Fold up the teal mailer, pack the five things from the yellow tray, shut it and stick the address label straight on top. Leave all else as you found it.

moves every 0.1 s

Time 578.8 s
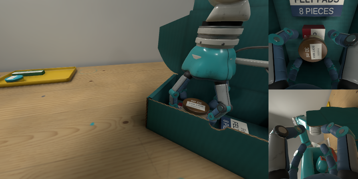C529 R590477290417511555465567435046t500470623i529500624m500530623r471500623e635484189 L533538302500600500519500402074t500544623i544500623m500456623r457500623e472454327 E532529

L500492500
L500480499
L498468500
L489461505
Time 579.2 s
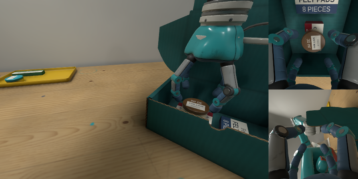C529 R590477290417511555465567435046t500470623i529500624m500530623r471500623e635484189 L533528303500600500519500402074t500544623i544500623m500456623r457500623e471449327 E532529

L478462512
L466476521e460483509
L458491527e454490510
L453498529
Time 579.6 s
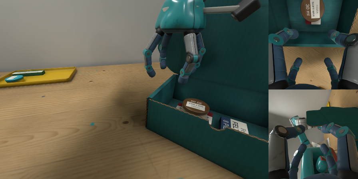C529 R590477290417511555465567435046t500470623i529500624m500530623r471500623e635484189 L517520312500600500519500402074t500544623i544500623m500456623r457500623e454442330 E532529

L452500529500499501500
L451500527500498501500
L449500524500496500500
L447500521500493500500
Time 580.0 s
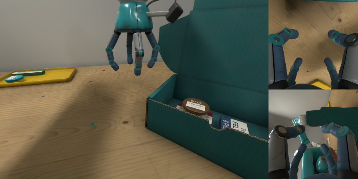C529 R590477290417511555465567435046t500470623i529500624m500530623r471500623e635484189 L496520323501600500524500403074t500544623i544500623m500456623r457500623e431443332 E532529

L447501518500492501500e447499490
L447502516500491501500e449499486
L446502515500490500500e449503482
L445502514500489500500e449504478
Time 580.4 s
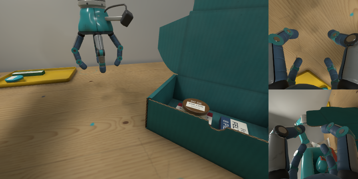C529 R590477290417511555465567435046t500470623i529500624m500530623r471500623e635484189 L473522330500600500537500407074t500544623i544500623m500456623r457500623e408443325 E532529

L445502514500489501500
L446501514500490501500
L446501514500490500500
L446502514500490500500
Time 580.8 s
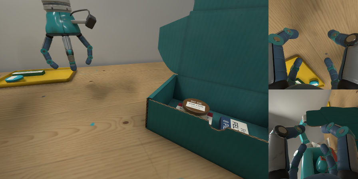C529 R590478290417511555465567435046t500470623i529500624m500530623r471500623e635484189 L450523336501600500551499414074t500544623i544500623m500456623r457500623e388446313 E532529

L446502514500490501500
L446501514500489501500
L446501514500489500500
L446502514501490500500
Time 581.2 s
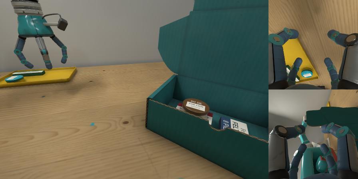C528 R590478290417511555465567435046t500470623i529500624m500530623r471500623e635484189 L427524342501600500564499423074t500544623i544500623m500456623r457500623e376447299 E532529

L446502514501490501500
L446501514500490501500e487504478
L446501515500489500500e490505482
L446502515500489500500e492504486
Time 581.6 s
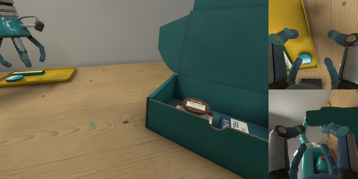C529 R590477290417511555465567435046t500470623i529500624m500530623r471500623e635484189 L404525348500600500575500434074t500544623i544500623m500456623r457500623e370448289 E532529

L446503514500490500500
L449505513500490500500
L453509512500491501500
L471517508501495501500
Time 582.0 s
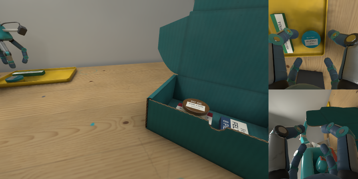C528 R590478290417511555465567435046t500470623i529500624m500530623r471500623e635484189 L383529353500600500583500445074t500544623i544500623m500456623r457500623e369449287 E532529

L489523503
L498516500
L500505499500499500500
L500499499
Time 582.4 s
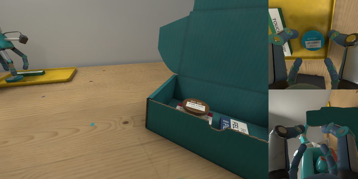C528 R590478290417511555465567435046t500470623i529500624m500530623r471500623e635484189 L382535353500600500584500446074t500544623i544500623m500456623r457500623e370449290 E532529

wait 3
L500499500
hold
L501499500
hold
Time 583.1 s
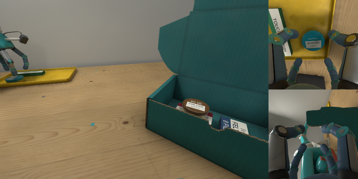C529 R590478290417511555465567435046t500470623i529500624m500530623r471500623e635484189 L382535354500600500584500446074t500544623i544500623m500456623r457500623e370449290 E532529

L500498500
hold
L499503500t500495500i495500500m500505500r505500500
L499512499
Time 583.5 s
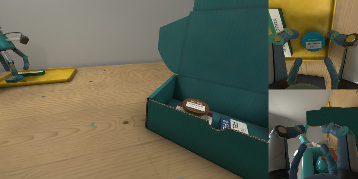C528 R590478290417511555465567435046t500470623i529500624m500530623r471500623e635484190 L382536354500600500584500446070t500542623i542500623m500458623r458500623e370449290 E532529

L499517499t500495500i495500500m500505500r505500500
L499517500t500495500i495500500m500505500r505500500
L500513500t500495500i495500500m500505500r505500500
L500508499t500495500i495500500m500505500r505500500
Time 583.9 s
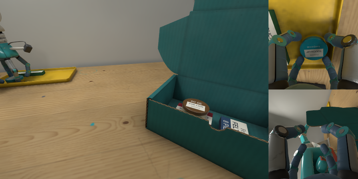C529 R590478290417511555465567435046t500470623i529500624m500530623r471500623e635484189 L382543354500600500584500446058t500535623i537500623m500464623r464500623e372450294 E532529

L499503499t500495500i495500500m500505500r505500500
Lt500495500i495500500m500505500r505500500
Lt500495500i495500500m500505500r505500500
Lt500499500i495500500m500501500r505500500
Lt500497499i496500499m500504499r504500499
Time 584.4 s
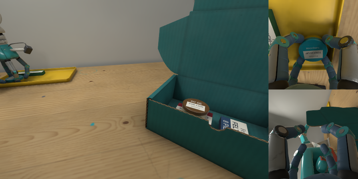C528 R590478290417511555465567435046t500470623i529500624m500530623r471500623e635484189 L382544354500600500584500446051t500531623i532500623m500467623r468500623e372450294 E532529

L500499500t500491497i487500496m500513496r513500496
Lt500484494i479500492m500522492r521500492
Lt500483494i477500491m500524491r524500491
Lr523500491
L500491499
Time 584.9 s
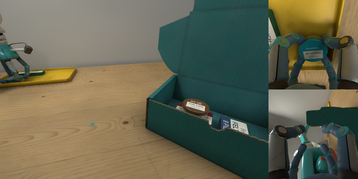C529 R590478290417511555465567435046t500470623i529500624m500530623r471500623e635484189 L382544354500600500584500446047t500530623i530500623m500469623r470500623e372450294 E532529

L500478499
L502464499500501500500
L505454498
L518459495500504500500
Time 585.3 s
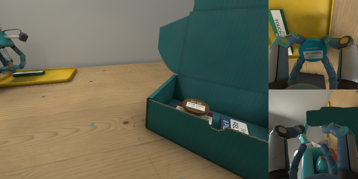C528 R590478290417511555465567435046t500470623i529500624m500530623r471500623e635484189 L383531354500600500584500445047t500530623i530500623m500469623r470500623e370449288 E532529

L536476491500508500500
L548489488500510500500
L553495487500511500500
L553496487500511500500
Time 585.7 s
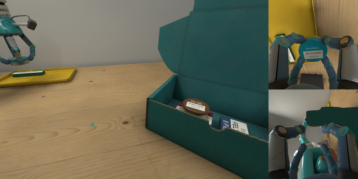C529 R590478290417511555465567435046t500470623i529500624m500530623r471500623e635484189 L401524349500600500575501434047t500530623i530500623m500469623r470500623e370448288 E532529

L553496488499511500500
L554496488499511500500
L554496487500512499500
L553495487500512499500
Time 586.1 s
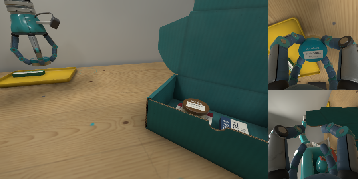C529 R590478290417511555465567435046t500470623i529500624m500530623r471500623e635484189 L424523344500600500563500422047t500530623i530500623m500469623r470500623e374447297 E532529

L553495487500511500500
L553496487500511500500
L553496487500511499500e528497530
L553495487500511499500e534495531
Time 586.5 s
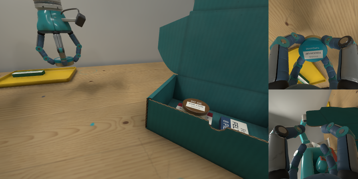C529 R590478290417511555465567435046t500470623i529500624m500530623r471500623e635484189 L447521339500600500549500413047t500530623i530500623m500469623r470500623e385447310 E532529

L553495487500511500500e538495531
L553496487500511500500e542497530
L553495487500511499500e544496526
L553495486500511499500
